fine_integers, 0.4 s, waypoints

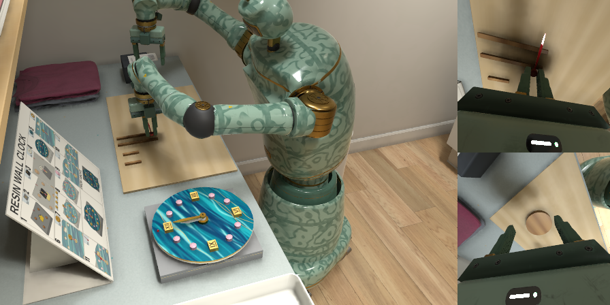R 503 -321 163, 1 0 -100, -92 40 -1, 80. L 559 -47 46, -1 1 -100, -100 -1 1, 14. Base. Camera 676 1110 820, -25 -76 -60, -95 31 1
50266,-32062,16316,-17168,26205,-83,8000,55851,-4703,4645,-22303,22064,191,1377,0,0,0

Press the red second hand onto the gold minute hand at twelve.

50189,-32138,16297,-17166,26202,-85,8000,55469,-1297,10653,-23467,20785,216,0,-3,-26,3
